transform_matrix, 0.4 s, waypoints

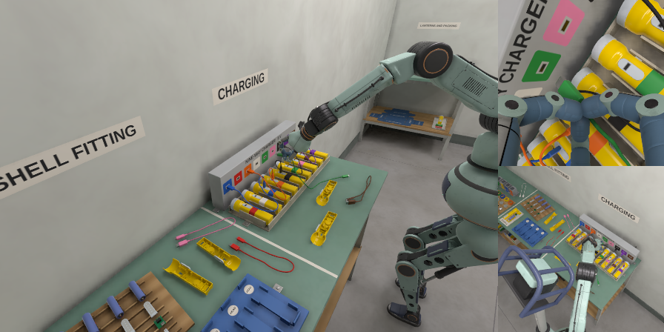R 635 348 126, 61 0 -80, -79 -6 -61, 0, tips 0 -6 131, 8 4 132, -8 4 132. Base. Camera 165 1183 679, 53 -66 -53, -80 -60 -4
matrix: 0.045 -0.794 0.606 0.635 -0.998 -0.060 -0.005 0.348 0.040 -0.605 -0.795 0.126; gripper: 0.000; thumb: 0.000 -0.006 0.131; index: 0.008 0.004 0.132; middle: -0.008 0.004 0.132
base: 0.000 0.000 0.000

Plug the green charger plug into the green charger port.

matrix: 0.041 -0.739 0.673 0.650 -0.999 -0.054 0.001 0.348 0.035 -0.672 -0.740 0.109; thumb: 0.000 -0.001 0.128; index: -0.002 0.000 0.125; middle: 0.002 -0.001 0.125
